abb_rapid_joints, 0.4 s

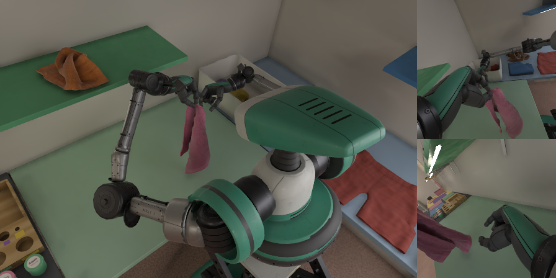R joints 56 57 -43 88 127 -62 3, 529 -164 189, -39 78 -49, 89 45 0, 16, tips 15 25 124, 15 68 125, 6 44 75, -10 40 66, -22 39 60. L joints 77 30 -35 105 100 -84 6, 426 -2 357, -24 -35 -90, -38 89 -25, 0, tips 17 -40 123, 17 -57 124, 6 -45 63, -10 -43 56, -22 -42 51. Torso joints 214. Base. Camera -160 515 1015, 48 -50 -72, -65 -76 9
T_ROB_R: MoveAbsJ [55.7,57.2,-43.1,88.0,126.7,-62.1,3.3], vmax, fine, tool0;
T_ROB_R: g_MoveTo 15.6;
T_ROB_R: Set_thumb [15.1,25.3,124.0];
T_ROB_R: Set_index [15.4,68.4,125.2];
T_ROB_R: Set_middle [6.5,43.5,74.6];
T_ROB_R: Set_ring [-9.8,40.0,66.3];
T_ROB_R: Set_little [-21.5,39.4,59.9];
T_ROB_L: MoveAbsJ [76.7,29.9,-34.6,105.3,100.0,-84.4,6.4], vmax, fine, tool0;
T_ROB_L: g_MoveTo 0.0;
T_ROB_L: Set_thumb [16.9,-40.5,122.6];
T_ROB_L: Set_index [16.7,-56.7,124.4];
T_ROB_L: Set_middle [6.1,-45.4,62.8];
T_ROB_L: Set_ring [-9.8,-43.4,55.7];
T_ROB_L: Set_little [-21.7,-41.5,51.2];
Set_torso [213.9];
Set_base [0.0,0.0,0.0];

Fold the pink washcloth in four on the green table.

T_ROB_R: g_MoveTo 15.5;
T_ROB_R: Set_thumb [14.9,25.2,124.0];
T_ROB_R: Set_index [15.3,68.6,125.2];
T_ROB_R: Set_ring [-10.6,40.1,66.3];
T_ROB_R: Set_little [-21.4,39.4,60.1];
T_ROB_L: MoveAbsJ [74.4,27.4,-33.2,100.6,108.2,-87.1,5.3], vmax, fine, tool0;
T_ROB_L: Set_thumb [16.6,-52.6,117.8];
T_ROB_L: Set_index [18.7,-43.4,119.2];
T_ROB_L: Set_middle [6.0,-45.5,62.8];
T_ROB_L: Set_ring [-9.9,-43.7,55.5];
T_ROB_L: Set_little [-21.4,-41.5,51.2];
Set_base [-0.1,0.0,0.0];
